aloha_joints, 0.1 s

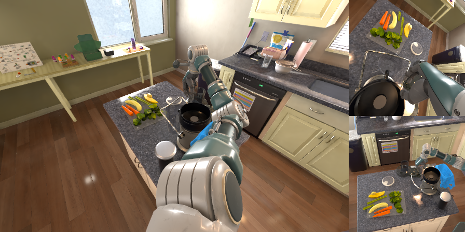R joints -36 64 78 69 53 -102 -3, 170 -735 292, -27 31 -91, 57 -71 -41, 26, tips 15 26 124, 24 67 125, 6 67 126, -10 40 66, -21 39 60. Torso joints 914. Base. Head -74 42. Camera 74 -88 728, 20 -71 -68, -96 -28 0
[-0.630, 1.116, 1.364, 1.207, 0.920, -1.786, -0.045, 0.27, 0.015, 0.026, 0.124, 0.024, 0.067, 0.125, 0.006, 0.067, 0.126, -0.010, 0.040, 0.066, -0.021, 0.039, 0.060, 0.914, 0.000, 0.000, 0.000, -1.292, 0.737]

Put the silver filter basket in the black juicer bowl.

[-0.630, 1.115, 1.365, 1.209, 0.920, -1.787, -0.045, 0.27, 0.015, 0.027, 0.124, 0.024, 0.067, 0.125, 0.006, 0.067, 0.126, -0.010, 0.040, 0.066, -0.022, 0.039, 0.059, 0.914, -0.027, -0.011, 0.038, -1.292, 0.737]
